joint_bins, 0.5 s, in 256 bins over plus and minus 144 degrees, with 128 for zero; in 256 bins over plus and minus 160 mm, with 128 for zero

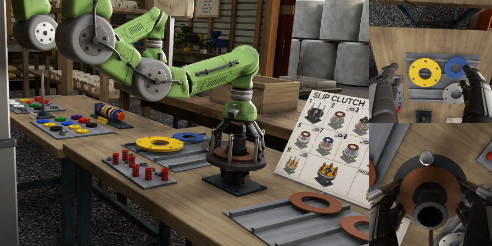R joints 5 -6 54 56 132 131 9, 518 -233 923, 0 0 -100, -48 87 0, 121, tips 19 -69 148, 18 68 147, -18 67 147, -18 -68 147. L joints 8 7 61 45 118 151 -71, 563 264 1032, 0 -1 -100, 100 -1 0, 126, tips 18 73 147, 18 -73 147, -18 -73 147, -18 73 147. Torso joints 804. Base. Camera -319 -1005 1250, 62 75 -22, 78 -63 6

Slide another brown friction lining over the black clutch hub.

128 127 133 127 124 134 124 255 129 119 126 127 142 125 127 141 125 127 113 125 122 131 115 135 139 120 141 190 128 116 128 128 144 128 128 144 128 128 112 128 128 128 128 128
